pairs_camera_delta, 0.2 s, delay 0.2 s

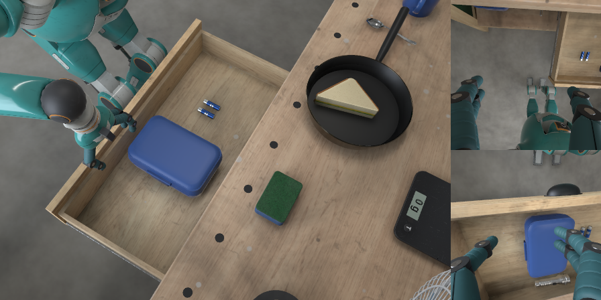R -247 -11 910, 10 31 95, 51 -84 22, 88, tips 0 -53 146, 12 52 146, -12 53 146. L 100 -528 928, -4 41 91, -50 78 -38, 126, tips 0 75 145, 12 -74 147, -12 -74 147. Camera 976, 4 -41 -91

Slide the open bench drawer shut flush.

R: position x=-74 y=-27 z=+14 rotation rx=-2.9 ry=-6.2 rz=+1.0 grip=-1 thumb thumb_x=+0 thumb_y=+0 thumb_z=+0 index index_x=+0 index_y=+1 index_z=+0 middle middle_x=+0 middle_y=+0 middle_z=+0 | L: position x=+0 y=+0 z=+0
